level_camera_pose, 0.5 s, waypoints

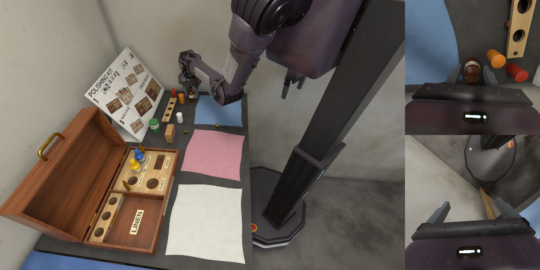R 399 575 787, 0 100 0, -80 0 -60, 110. L -94 648 893, 0 100 0, -95 0 33, 51. Base. Camera 1508, -4 74 67, 100 5 0
R600644447500600500420500440110 L477662473500600500405500533051 B500500500

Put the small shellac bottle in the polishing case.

L476662473501600500405501533011
